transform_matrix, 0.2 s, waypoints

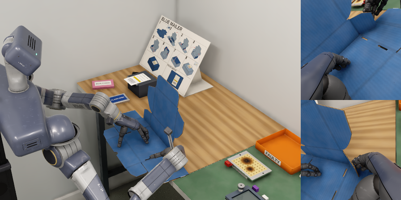R 503 -182 63, -18 80 -58, 98 8 -19, 96, tips 15 -10 124, 21 106 124, 4 104 125, -12 104 121, -28 102 103. L 466 0 14, 2 -12 -99, -92 38 -7, 96, tips 14 12 123, 21 -106 124, 4 -106 125, -13 -107 122, -28 -104 102. Base. Camera -308 -1372 1221, 45 72 -53, 85 -53 0
right matrix: 0.111 0.978 -0.176 0.503 0.600 0.075 0.796 -0.182 0.792 -0.195 -0.579 0.063; gripper: 0.096; thumb: 0.015 -0.010 0.124; index: 0.021 0.106 0.124; middle: 0.004 0.104 0.125; ring: -0.012 0.104 0.121; little: -0.028 0.102 0.103
left matrix: -0.389 -0.921 0.022 0.466 -0.915 0.384 -0.121 0.000 0.103 -0.068 -0.992 0.014; gripper: 0.096; thumb: 0.014 0.012 0.123; index: 0.021 -0.106 0.124; middle: 0.004 -0.106 0.125; ring: -0.013 -0.107 0.122; little: -0.028 -0.104 0.102
base: 0.000 0.000 0.000

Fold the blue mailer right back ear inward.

right matrix: 0.103 0.984 -0.147 0.481 0.655 0.044 0.755 -0.158 0.749 -0.174 -0.640 0.065; index: 0.021 0.102 0.125; middle: 0.004 0.104 0.126; ring: -0.012 0.103 0.121; little: -0.028 0.103 0.103
left matrix: -0.384 -0.923 0.000 0.466 -0.917 0.382 -0.114 0.000 0.105 -0.044 -0.993 0.007; thumb: 0.016 0.012 0.123; middle: 0.003 -0.110 0.125
